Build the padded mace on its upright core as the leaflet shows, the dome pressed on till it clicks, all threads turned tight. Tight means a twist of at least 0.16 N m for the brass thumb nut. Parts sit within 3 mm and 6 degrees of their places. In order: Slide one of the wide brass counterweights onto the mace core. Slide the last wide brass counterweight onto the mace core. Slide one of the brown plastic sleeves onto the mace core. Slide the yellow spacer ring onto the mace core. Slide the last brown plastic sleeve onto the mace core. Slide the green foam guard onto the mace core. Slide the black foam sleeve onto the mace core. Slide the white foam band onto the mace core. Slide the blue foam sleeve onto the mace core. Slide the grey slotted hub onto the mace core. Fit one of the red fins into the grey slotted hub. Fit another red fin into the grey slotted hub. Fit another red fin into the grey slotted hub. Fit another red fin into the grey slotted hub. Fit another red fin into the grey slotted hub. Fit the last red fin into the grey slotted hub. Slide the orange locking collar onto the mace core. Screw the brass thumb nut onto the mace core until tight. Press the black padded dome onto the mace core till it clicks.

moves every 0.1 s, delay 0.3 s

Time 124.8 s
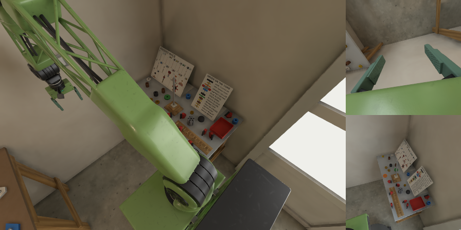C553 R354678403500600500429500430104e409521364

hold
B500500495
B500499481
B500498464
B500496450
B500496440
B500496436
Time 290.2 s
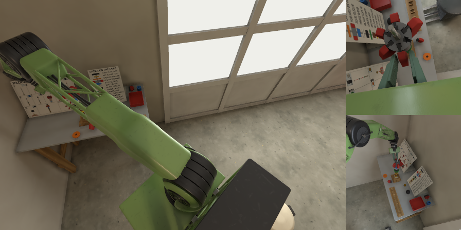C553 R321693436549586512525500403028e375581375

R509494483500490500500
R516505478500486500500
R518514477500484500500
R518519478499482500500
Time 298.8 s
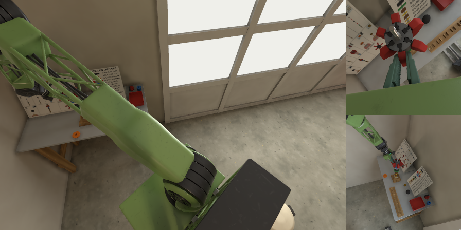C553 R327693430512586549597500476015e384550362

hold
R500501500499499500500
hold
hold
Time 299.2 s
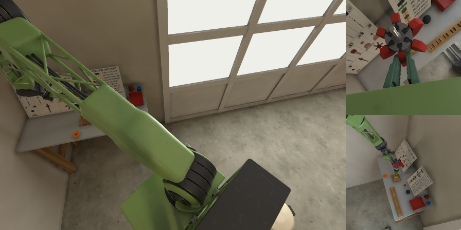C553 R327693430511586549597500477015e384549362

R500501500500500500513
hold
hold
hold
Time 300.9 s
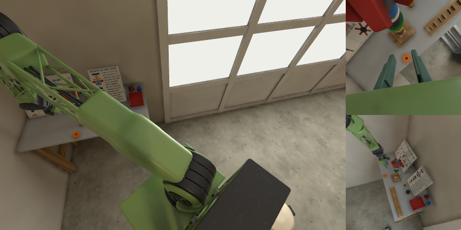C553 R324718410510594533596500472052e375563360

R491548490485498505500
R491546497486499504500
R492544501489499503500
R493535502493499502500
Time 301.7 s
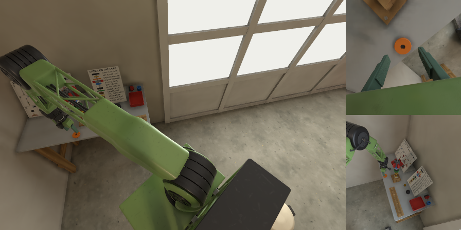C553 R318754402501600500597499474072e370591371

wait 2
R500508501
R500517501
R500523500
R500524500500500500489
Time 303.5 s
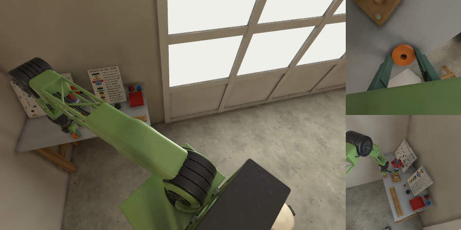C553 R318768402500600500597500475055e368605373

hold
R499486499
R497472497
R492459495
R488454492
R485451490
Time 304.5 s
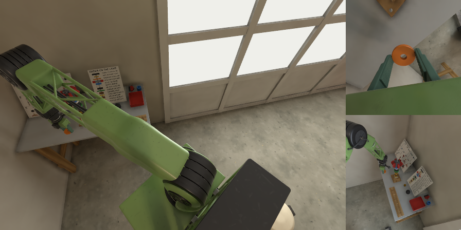C553 R313747399500600500597500474055e369587368

R487450499
R491450505
R494450511
R500452518
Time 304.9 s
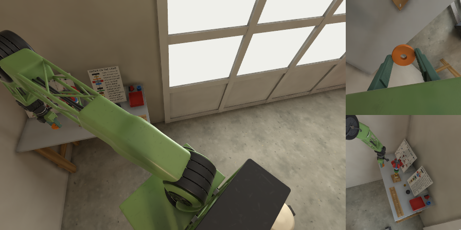C553 R306725396500600500597500474055e372572362

R507455523
R513458528
R517463532
R520467534
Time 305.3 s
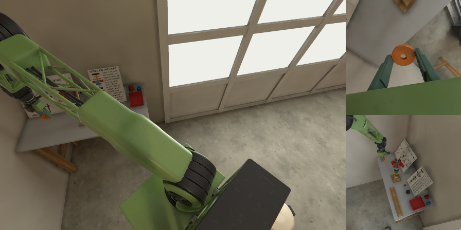C553 R304703401500600500597500475055e377559361

R523470536
R526473536
R528477537
R528481536
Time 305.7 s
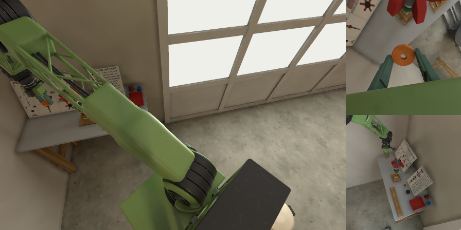C553 R311686414500600500597500475055e387549367

R526485532
R520492524
R513498516
R506501507
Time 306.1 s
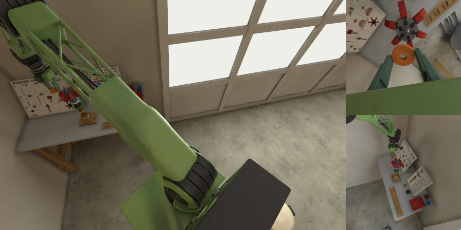C553 R323675430500600500597500475055e397543375

hold
R500499500
hold
hold
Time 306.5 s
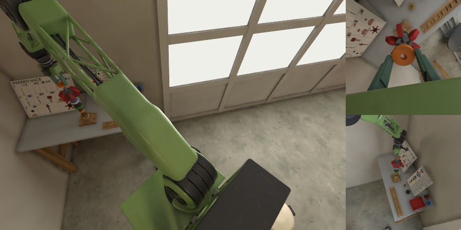C553 R329673438500600500597500475055e402541379

hold
R500506500
R500513500
R500517500
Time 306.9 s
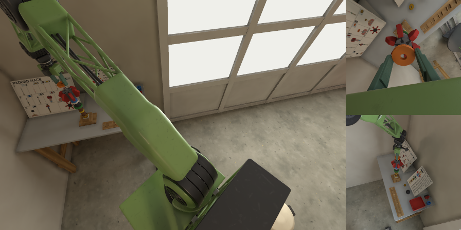C553 R329673438500600500597500475055e402541379

R500517500
R500517500
R500517500
R500513500
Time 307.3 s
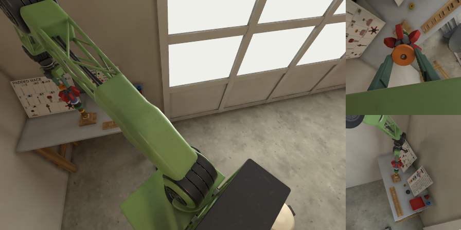C553 R329679438500600500597500475055e400544380

R500508500
R500505500
hold
hold
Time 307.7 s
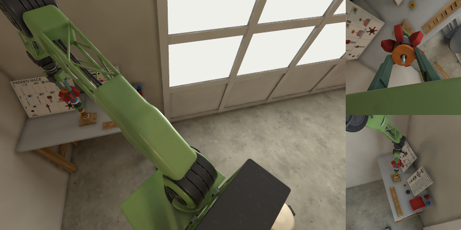C553 R329685438500600500597500475055e398548382

R500500500500500500513
hold
hold
hold
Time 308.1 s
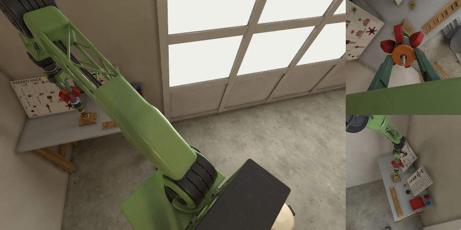C553 R329686438500600500597500475055e398548382

hold
hold
R501486500
R503472501
R509466503
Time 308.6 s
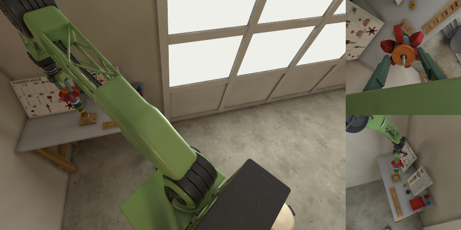C553 R329686438500600500597500475068e398548382

R514470506
R519483509500499500500
R523496511500498500500
R527512515499497500500
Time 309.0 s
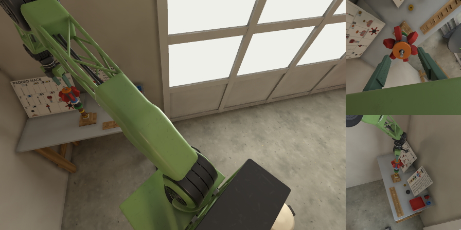C553 R332675439500600500597500475068e402542381

R531524519499495499497
R531533521500495500500
R527539520500495500495
R523542520500494500500
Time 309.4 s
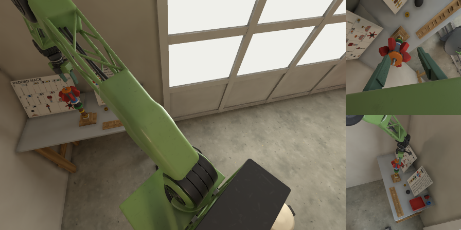C553 R343675445500600500598500478068e408538384

R519543520501494500495
R516545518501494500500
R513547517500495500496
R510549516500496500500
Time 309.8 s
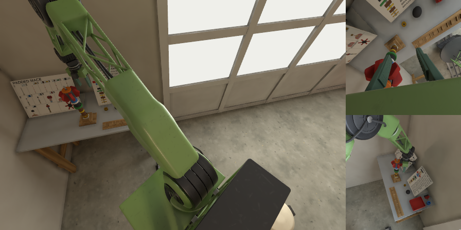C553 R354693454500600500599500487059e411546394

R506549514500496500496
R503550510500496500500
R501551508501497500500
R500551505501498500500
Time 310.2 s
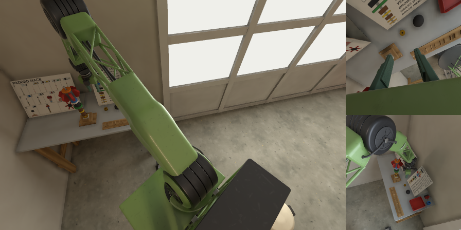C553 R359716462500600499600500495048e410565406

R498551502500498500500
R498550502
R498547500501499501500
R499536499
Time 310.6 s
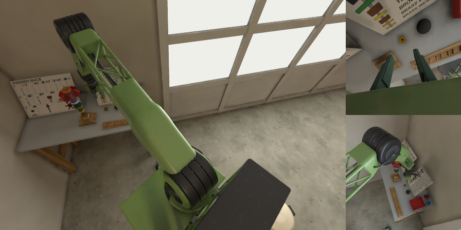C553 R359739464500600499600500499048e406584412

R500525500
R500513500500500500500
R500504500
hold
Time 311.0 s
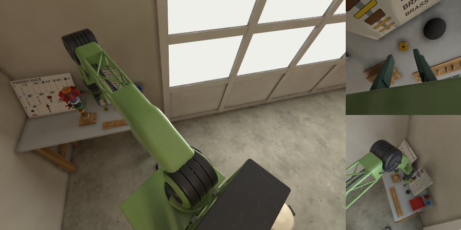C553 R359756464500600500600500500048e403598414

R500500500
R500501500
R500508501500499500500
R500516502500497500500
R500523501500497500500
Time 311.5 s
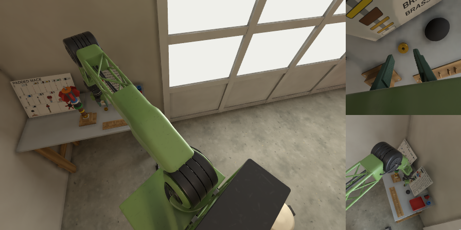C553 R359757464500600500600500500048e403599415

R500523500500498500488
R500519500
R500514500
R500506500
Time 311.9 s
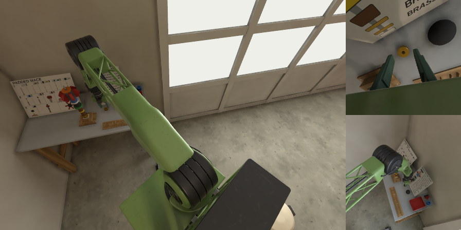C553 R359763465500600500600500503048e403605415

hold
R500500500500500500485
hold
hold
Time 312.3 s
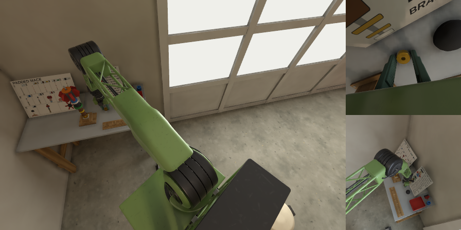C553 R359769465500600500600500504036e402610416

hold
hold
hold
R500486500
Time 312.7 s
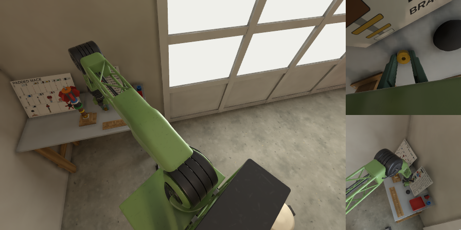C553 R359769465500600500600500504030e402610416

R500471499500499500500
R499457498500497500500
R498451496500494500500
R498448496500492500500
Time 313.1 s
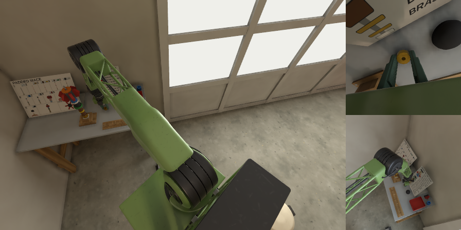C553 R359763465500600500600500505030e402605415

R498447496500490500500
R497448496500489500500
R496448496499489499500
R496448496499489499500
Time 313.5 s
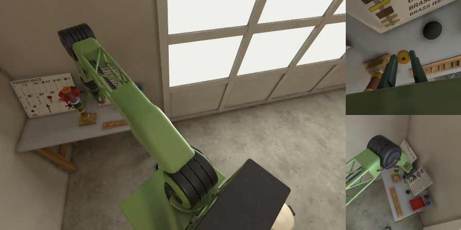C553 R358741463499600500599500516030e405585411

R495448497500489500500
R493448497500489500500
R490449496500489500500
R487451494500490500500
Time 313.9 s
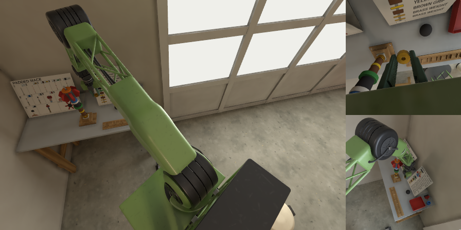C553 R356718461500600500594500533030e408567405

R484451492499492500500
R479454488499493499500
R475459483500493499500
R472464477500494500500
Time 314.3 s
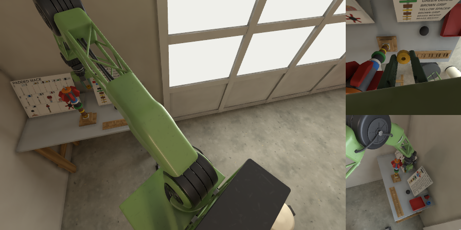C553 R352698459500600500589500546030e409556400

R471468473500495500500
R471475471500496500500
R473482470500497500500
R479491477
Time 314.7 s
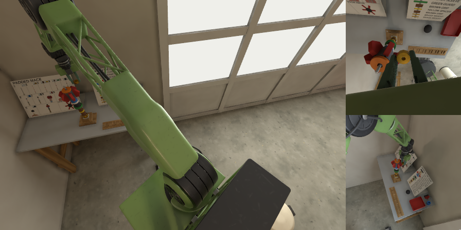C553 R341681451500600500584500554030e407546390

R486497485
R494501493
hold
hold
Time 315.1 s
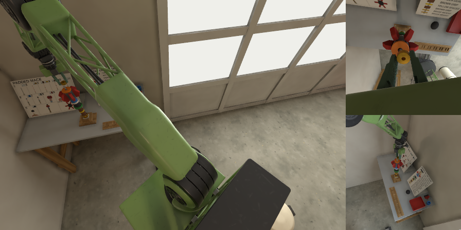C553 R330674439500600500582500557030e402542380

hold
hold
R500502499
R500504499
R500505500
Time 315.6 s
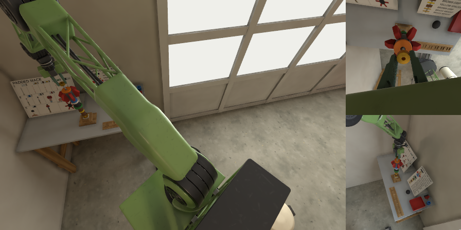C553 R329674438500600500582500557030e401542380

R500505500
R500506500
R500505500
R500503500
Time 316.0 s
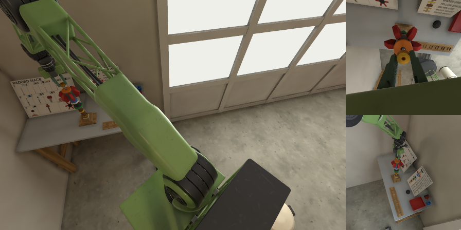C553 R329676438500600500582500557030e401543380

hold
hold
R500505500
R500510500
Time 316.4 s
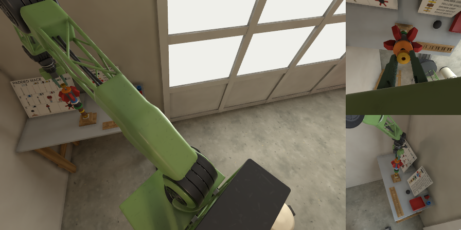C553 R329678438500600500582500557030e400544380

R500513500
R500510500
R500505500
hold
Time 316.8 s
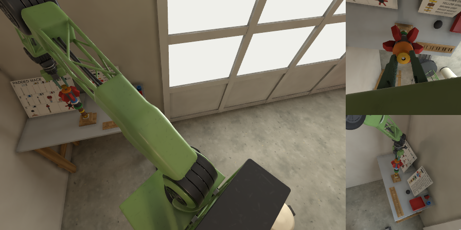C553 R329681438500600500582500557030e400545381

hold
R500500500
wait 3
R500501500500516500504
R500501500500533500500
R500502501500539500500
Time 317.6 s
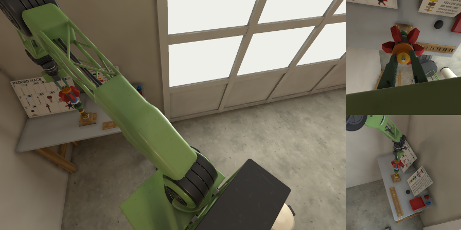C553 R329683438500600500582500557030e399547381

R500502501500540500500
R500502500500540500500
R500502500500540500500
R500502500500540500500
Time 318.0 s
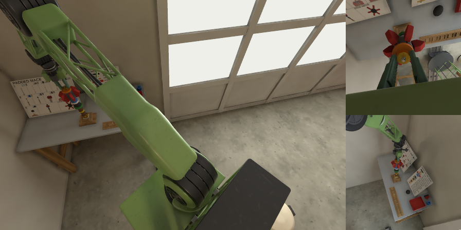C553 R329683438500600500599500514030e399547382

R500502500500539500500
R500502500501539500500
R500502500501540500500
R499502500500540500500
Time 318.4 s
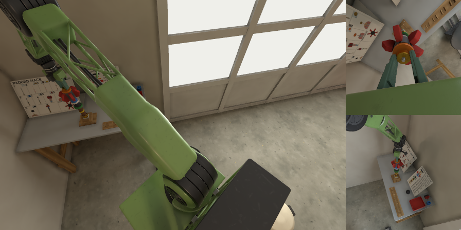C553 R329683438500600500589500454030e399547382

R499502501500540500500
R500502500500540500500
R500502500500539500500
R500502500500539500500
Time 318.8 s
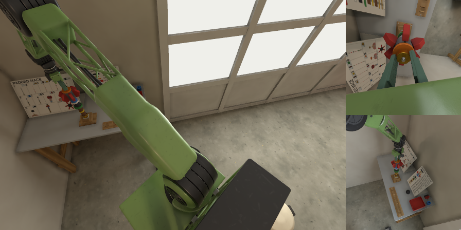C553 R329683438500600500547500412030e399547382

R500502500500540500500
R500502500500540500500
R500502501500540500500
R500502501500540500500
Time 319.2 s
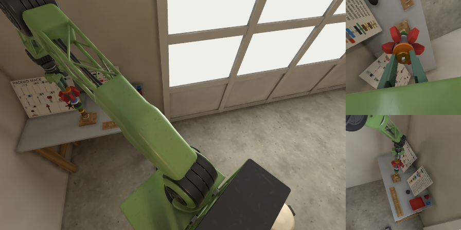C553 R329683438500600500496500400030e399547382

R500502500500539500500
R500502500501539500500
R500502500501540500500
R500502501500540500500
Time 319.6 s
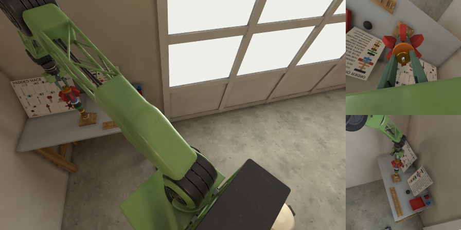C553 R329683438500600500440500420030e399547382

R500502501500540500500
R500502500500540500500
R500502500500539500500
R500502501500539500500
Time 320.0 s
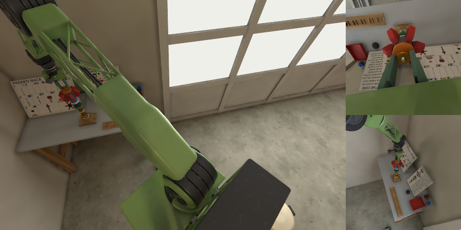C553 R329683438500600500405500469030e399547382

R500502501500540500500
R500502500500540500500
R500502500500540500500
R500502500500540500500
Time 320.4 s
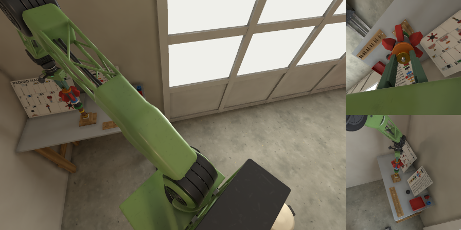C553 R329683438500600500406500535030e399547382

R500502500500539500500
R500502500500539500500
R500502500500540500500
R500502500500538500500
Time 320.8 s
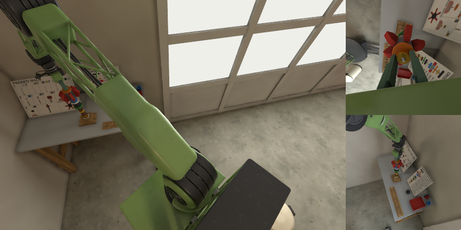C553 R329683438500600500444500583030e399547382

R500502500500524500500
R500502500500509500500
hold
hold
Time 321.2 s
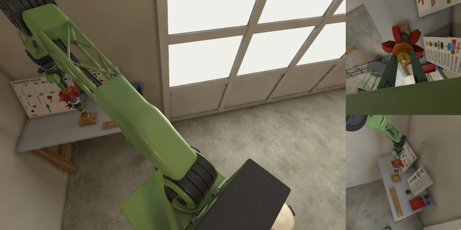C553 R329683438500600500496500600030e399547382

R500500500
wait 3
R500500500500500500510
R500500500500500500508
hold
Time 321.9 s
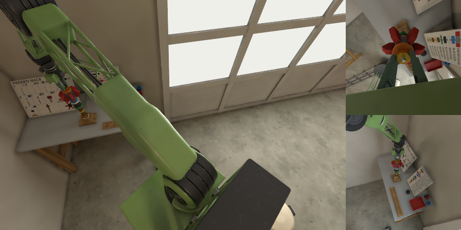C553 R329683438500600500500500600030e399547381

hold
hold
R500501500500488500500
R500501500500472500500
R500502500500463500500
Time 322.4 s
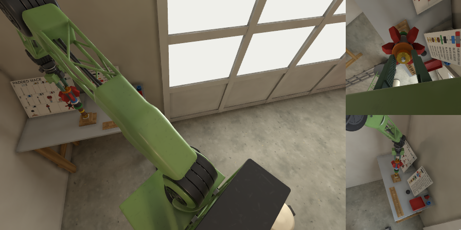C553 R329683438500600500500500600039e399547381

R500501500500461500500
R500500501500460500500
R500500500500460500500
R500500500500460500500
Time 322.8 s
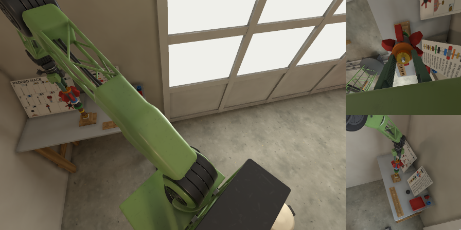C553 R329683438500600500458500591039e399547382

R500500500500460500500
R500500500500460500500
R500500500500460500500
R500500500500460500500
